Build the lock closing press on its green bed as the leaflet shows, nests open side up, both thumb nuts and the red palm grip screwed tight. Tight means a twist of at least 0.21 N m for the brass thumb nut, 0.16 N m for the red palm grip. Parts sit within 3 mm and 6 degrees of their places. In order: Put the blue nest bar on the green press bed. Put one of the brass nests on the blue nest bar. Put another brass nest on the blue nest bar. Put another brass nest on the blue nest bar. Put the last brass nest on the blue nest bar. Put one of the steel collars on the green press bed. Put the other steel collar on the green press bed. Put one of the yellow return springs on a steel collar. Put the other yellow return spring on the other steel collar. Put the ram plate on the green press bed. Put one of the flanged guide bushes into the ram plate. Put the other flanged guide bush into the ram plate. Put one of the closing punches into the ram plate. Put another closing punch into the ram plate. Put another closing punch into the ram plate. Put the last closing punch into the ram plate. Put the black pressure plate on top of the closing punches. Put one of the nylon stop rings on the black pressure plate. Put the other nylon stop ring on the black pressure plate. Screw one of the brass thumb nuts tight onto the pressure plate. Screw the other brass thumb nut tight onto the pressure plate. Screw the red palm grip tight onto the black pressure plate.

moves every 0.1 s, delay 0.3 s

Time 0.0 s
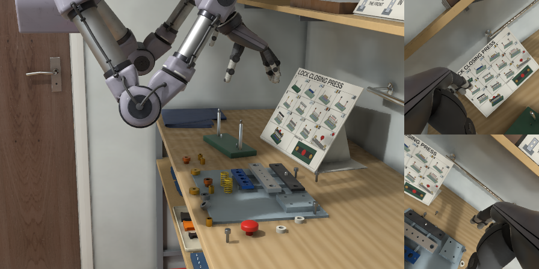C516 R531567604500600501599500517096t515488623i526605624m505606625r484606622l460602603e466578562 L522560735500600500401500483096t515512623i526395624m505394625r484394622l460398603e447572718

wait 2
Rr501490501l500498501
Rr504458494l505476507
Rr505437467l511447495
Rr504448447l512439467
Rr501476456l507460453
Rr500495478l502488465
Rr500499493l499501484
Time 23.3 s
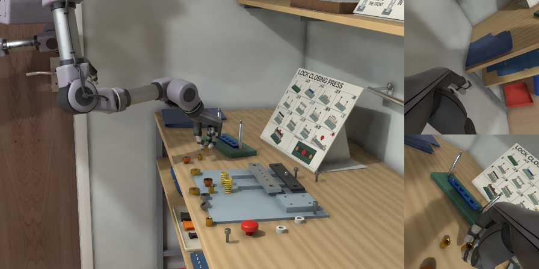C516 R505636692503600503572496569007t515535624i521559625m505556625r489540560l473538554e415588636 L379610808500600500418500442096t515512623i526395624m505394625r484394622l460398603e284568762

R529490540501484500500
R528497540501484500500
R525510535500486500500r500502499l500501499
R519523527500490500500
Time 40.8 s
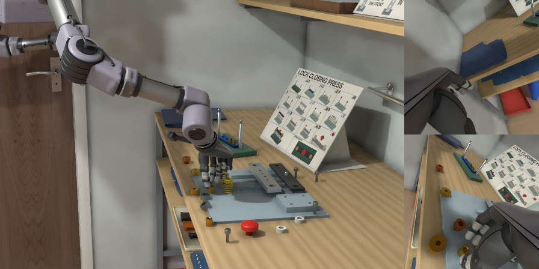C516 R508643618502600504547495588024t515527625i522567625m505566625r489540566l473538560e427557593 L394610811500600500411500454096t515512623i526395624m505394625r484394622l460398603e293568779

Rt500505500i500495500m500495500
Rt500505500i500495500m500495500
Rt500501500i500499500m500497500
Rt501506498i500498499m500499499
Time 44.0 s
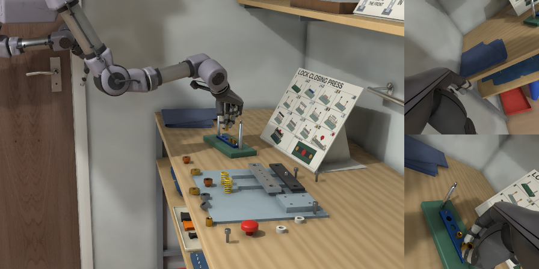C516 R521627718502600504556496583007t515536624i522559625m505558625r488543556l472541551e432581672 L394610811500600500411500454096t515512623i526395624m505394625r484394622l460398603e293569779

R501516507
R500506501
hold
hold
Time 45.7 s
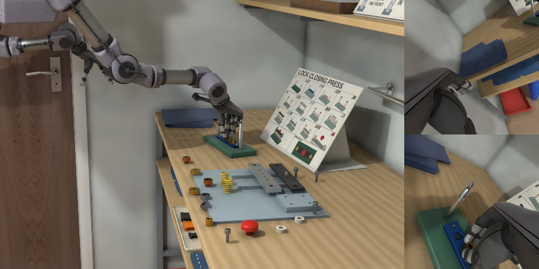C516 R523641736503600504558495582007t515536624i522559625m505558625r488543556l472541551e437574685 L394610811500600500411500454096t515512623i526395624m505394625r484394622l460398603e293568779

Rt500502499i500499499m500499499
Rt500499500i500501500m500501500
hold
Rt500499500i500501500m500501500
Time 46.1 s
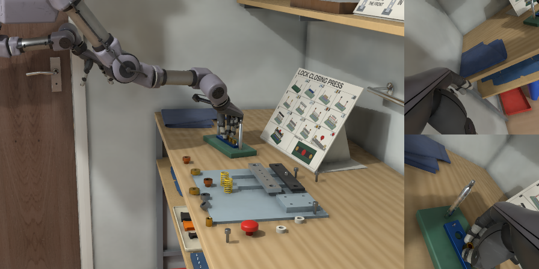C516 R523642736503600504558495582007t515536624i522559625m505558625r488543556l472541551e437574685 L394610811500600500411500454096t515512623i526395624m505394625r484394622l460398603e293568779

Rt500498500m500501500
Rt500496500i500503500m500503500
Rt499492501i501506500m500507500r500499503l500499502
Rt499491501r500498506l501498505
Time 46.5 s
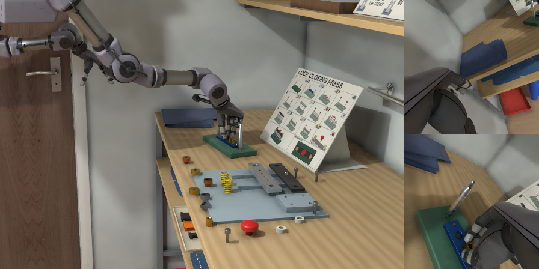C516 R523642736503600504558495582010t515535624i522561625m505560626r488543556l472541551e438574685 L394610811500600500411500454096t515512623i526395624m505394625r484394622l460398603e293568779

Rt499491501i500502500m500503500r500498508l501497505
Rt499492501i500499500l500498506
Rt500493501r500500504
Rt500495501r500500503l500500503
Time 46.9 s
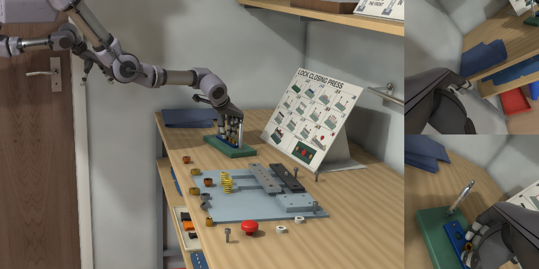C516 R523642737503600504558495582021t515531624i522567625m505566626r488541560l473539554e438574685 L394610811500600500411500454096t515512623i526395624m505394625r484394622l460398603e293568779

hold
hold
R499488499t500497501i500502500m500501500
R499474497t500500501i500501500
R499466484500503500500t500503500
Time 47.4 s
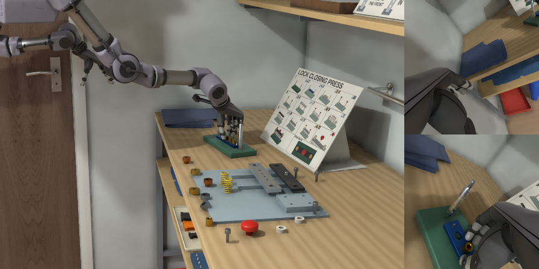C516 R523642737503600504558495582025t515526624i522565625m505566625r489540566l473537559e438574685 L394610811500600500411500454096t515512623i526395624m505394625r484394622l460398603e293568779

R497468468500507501500t500504499
R496476453500510501500
R496485446500511501500
R495490443499511500500
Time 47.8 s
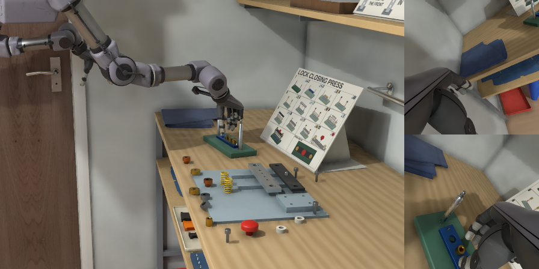C516 R523633734503600504559495581027t515524625i522566625m505566625r489540566l473537559e434576683 L394610812500600500411500454096t515512623i526395624m505394625r484394622l460398603e293568779

R495493442499511500500
R495496443500511501500
R496497443500511501500
R496497444500511500500
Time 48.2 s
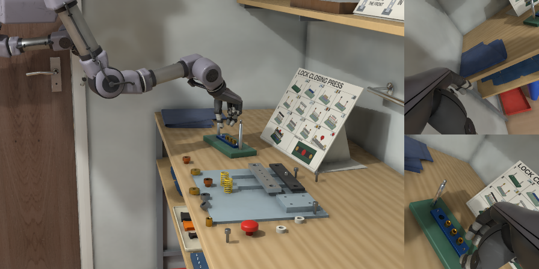C516 R520625713504600503571495571024t515527624i522566625m505567625r489540566l473537559e427584668 L394610811500600500411500454096t515512623i526395624m505394625r484394622l460398603e293568779

R495498443500512500500
R495500443500512500500
R495501444500511500500
R495501443499511500500
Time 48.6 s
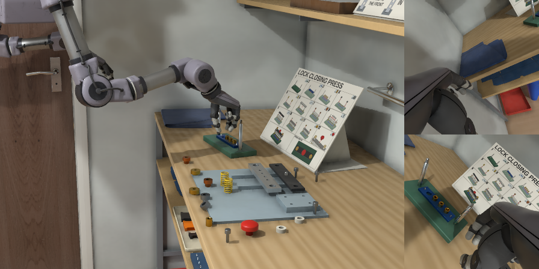C516 R518623689504600503581495558024t515527624i522566625m505567625r489540566l473537559e421587647 L394610811500600500411500454096t515512623i526395624m505394625r484394622l460398603e293568779

R495501443499511500500
R496502444500511500500
R495502444500512500500
R495503443500512500500
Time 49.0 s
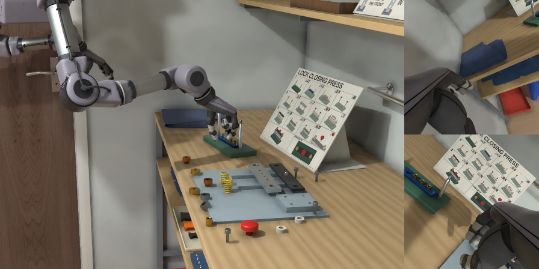C516 R515623664504600502590496544024t515527624i522566625m505567625r489540566l473537559e416582622 L394610811500600500411500454096t515512623i526395624m505394625r484394622l460398603e293568779

R495504444500511500500
R496505445500511500500
R496505444500511500500
R495506444500511500500
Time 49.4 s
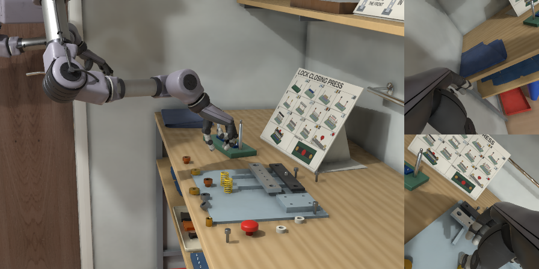C516 R513624640504600501596496527024t515527624i522566625m505567625r489540566l473537559e413568599 L394610811500600500411500454096t515512623i526395624m505394625r484394622l460398603e293568779

R495507444500512500500
R495508445500512500500
R495509444499512500500
R495510444499511500500
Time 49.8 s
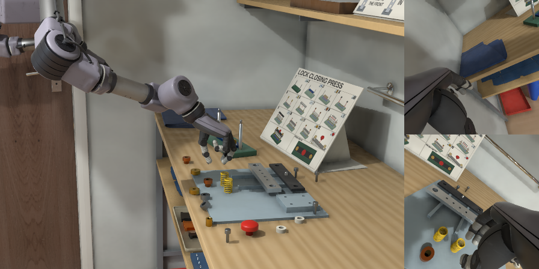C516 R511627616504600501599496512024t515527624i522566625m505567625r489540566l473537559e413550583 L394610811500600500411500454096t515512623i526395624m505394625r484394622l460398603e293568779

R495512446500511500500
R495516446500511500500
R495519450500510500500
R497521462499508499500
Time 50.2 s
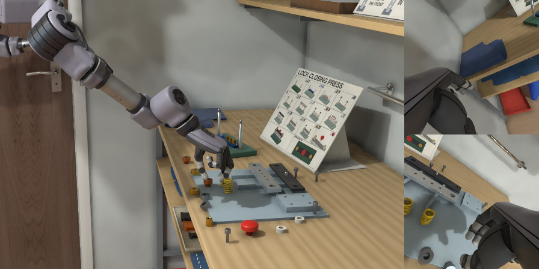C516 R508630595504600500600496497024t515527624i522566625m505567625r489540566l473537559e414540578 L394610811500600500411500454096t515512623i526395624m505394625r484394622l460398603e293568779

R498522475499506499500
R499515489
R500506497
hold
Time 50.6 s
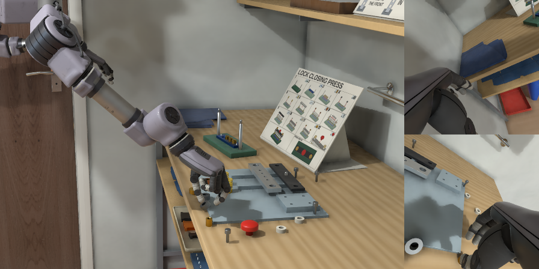C516 R506638571504600500598496480024t515527624i522566625m505567625r489540566l473537559e412545580 L394610811500600500411500454096t515512623i526395624m505394625r484394622l460398603e293568779

hold
R501504500
R501509500500500501500
R501511501
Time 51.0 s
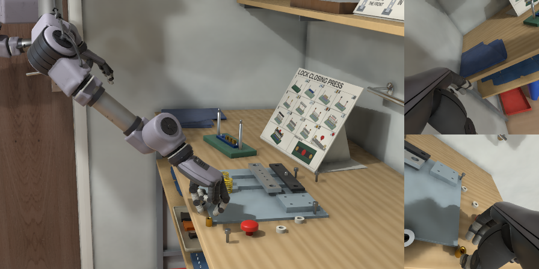C516 R506642568504600499597495478024t515527624i522566625m505567625r489540566l473537559e412550583 L394610811500600500411500454096t515512623i526395624m505394625r484394622l460398603e293568779

R501511501t500501500i500499500m500498500
R500509500t500504500i500496500m500495500
R500507500m500495500
R500503500t500504500i500496500m500494500
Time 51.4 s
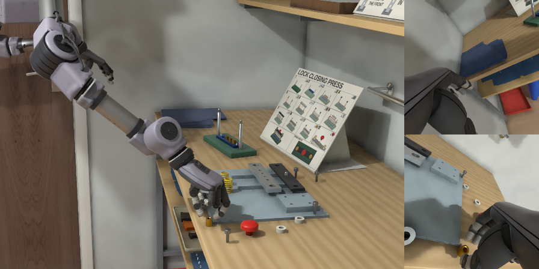C516 R506645568504600499597496478024t515527624i522566625m505567625r489540566l473537559e412554585 L394610811500600500411500454096t515512623i526395624m505394625r484394622l460398603e293568779

Rt500504500i500496500m500494500
R500500500t500504500i500496500m500494500
Rt500504500i500496500m500494500
Rt500499500i500495500m500499499
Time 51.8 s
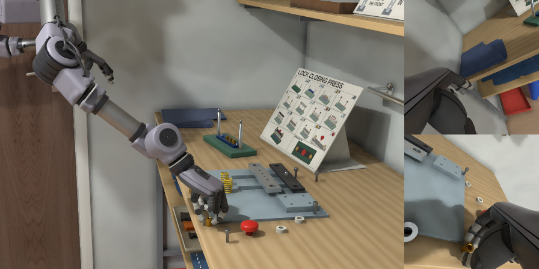C516 R506648569504600499597496478016t515531624i522563625m505561626r489540566l473538559e413557588 L394610811500600500411500454096t515512623i526395624m505394625r484394622l460398603e293569779

Rt500502500i500499500m500498499
Rt501507498i500498499m500497498r500500499
Rt501512496i500498498m500495498r500500497l500500497
R500498500t501510497m500496498
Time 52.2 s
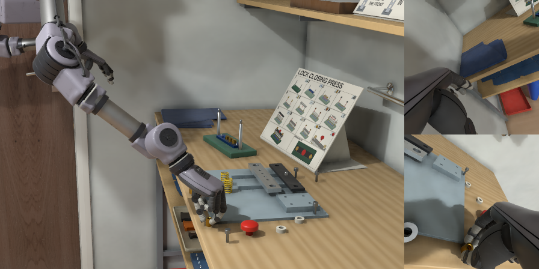C516 R506647568504600499597496478010t515532625i521559626m505556626r489540566l473537559e413557588 L394610811500600500411500454096t515512623i526395624m505394625r484394622l460398603e293568779

R500487502i500496499r500500497
R501475506500498500500t500507498i500495499m500495498r500500497l500500498
R502470521500495500500l500500498
R503472538501492500500t500509498i500494498m500494498r500500497l500500498
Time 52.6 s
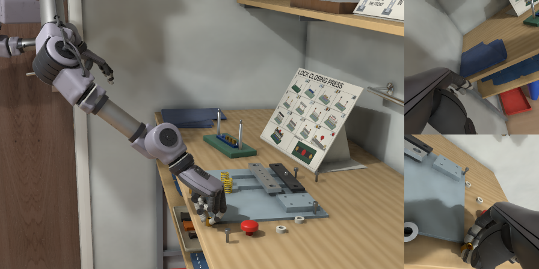C516 R506647569504600499597496478008t515535624i522559625m505556625r489540564l473538557e413556587 L394610811500600500411500454096t515512623i526395624m505394625r484394622l460398603e293568779

R503477549501490500500t500510497r500501497l500501498
R504480553501489500500t500511497l500501498
R504483554500488500500r500501497l500501498
R503485554500488500500l500501498
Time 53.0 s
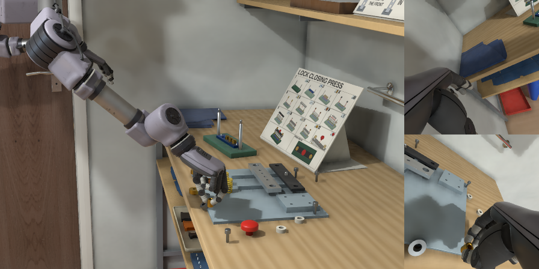C516 R507636577504600499599496484008t515534624i521559625m505556625r489540561l473538555e412544579 L394610811500600500411500454096t515512623i526395624m505394625r484394622l460398603e293568779

R504486555501488500500t500509497r500501498
R504488555501488501500t500507498i500496499m500496498l500501499
R504490554501488501500
R504490555500488500500
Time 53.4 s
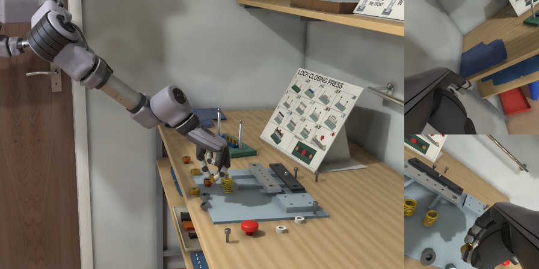C516 R508629597504600499600496499007t515535624i521558625m505555626r488541557l473539553e414541578 L394610811500600500411500454096t515512623i526395624m505394625r484394622l460398603e293569779

R503491554500488500500
R503492554501488500500
R504493554501488500500
R504494555500488500500
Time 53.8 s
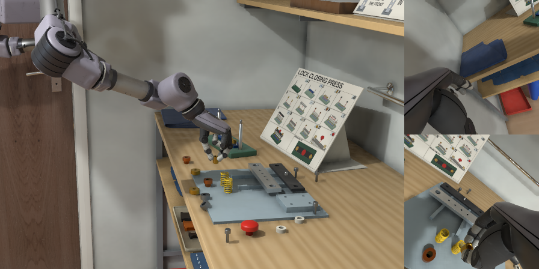C516 R511624623504600501598496519008t515534624i521559625m505556626r488542556l472540551e413553585 L394610811500600500411500454096t515512623i526395624m505394625r484394622l460398603e293569779

R504495556500488500500
R504495556500488500500
R504496555500488500500
R504497555500488500500
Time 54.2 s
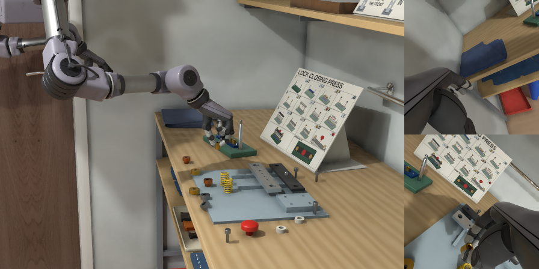C516 R513621646504600502593496536008t515534624i521559625m505556626r488542556l472540551e414570601 L394610811500600500411500454096t515512623i526395624m505394625r484394622l460398603e293569779

R504498555500488501500
R504498556501488501500
R504499555501489500500
R504501555500488500500
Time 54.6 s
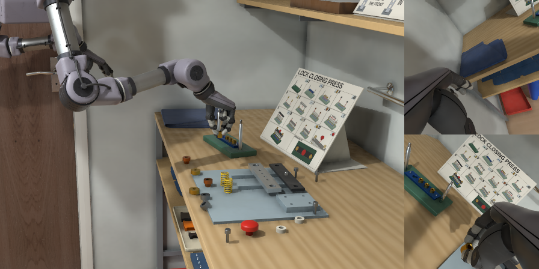C516 R515619670504600502586496552008t515534624i521559625m505556626r488542556l472540551e418583626 L394610811500600500411500454096t515512623i526395624m505394625r484394622l460398603e293569779

R504503554500488500500
R504503556500488500500
R504505555500489499500
R503508555500489500500t500510497i500495498m500495498
